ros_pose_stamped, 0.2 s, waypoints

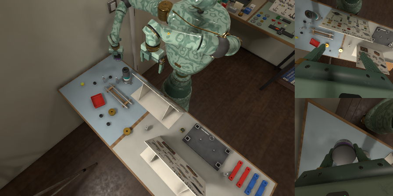R 341 -473 903, -1 1 -100, -60 80 2, 59. L 475 -3 1294, 0 0 -100, 0 100 0, 110. Base. Camera 923 337 1941, -38 -30 -87, -65 76 2
right_pose: {position: {x: 0.3409, y: -0.4727, z: 0.9033}, orientation: {x: 0.317, y: -0.948, z: -0.008, w: 0.001}}
right_gripper: {position: 0.0588}
left_pose: {position: {x: 0.4754, y: -0.0027, z: 1.2937}, orientation: {x: 0.001, y: -1.000, z: 0.000, w: 0.001}}
left_gripper: {position: 0.1100}
base: {forward: 0.0000, left: 0.0000, turn_left: 0.000}

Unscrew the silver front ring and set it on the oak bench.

right_pose: {position: {x: 0.3335, y: -0.4916, z: 0.8663}, orientation: {x: 0.312, y: -0.950, z: -0.004, w: -0.001}}
right_gripper: {position: 0.0489}
left_pose: {position: {x: 0.4757, y: -0.0024, z: 1.2935}, orientation: {x: 0.000, y: -1.000, z: 0.000, w: 0.001}}
base: {forward: -0.0001, left: -0.0001, turn_left: 0.000}
